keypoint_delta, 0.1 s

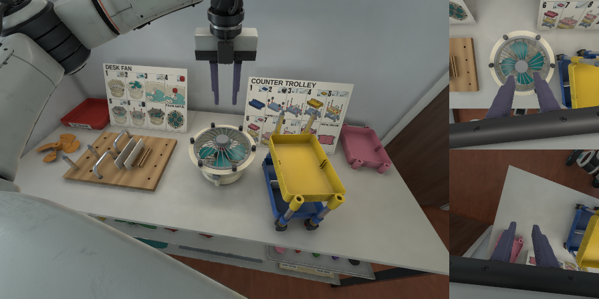R 573 214 229, 0 100 0, -100 0 -3, 32. L 3 262 428, 0 99 11, 100 0 -2, 38. Base. Head 23 48. Camera 599, 0 74 67, 100 0 0

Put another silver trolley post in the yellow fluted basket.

R500500500501500500501500500 L454515502492501502493499483 B500500500
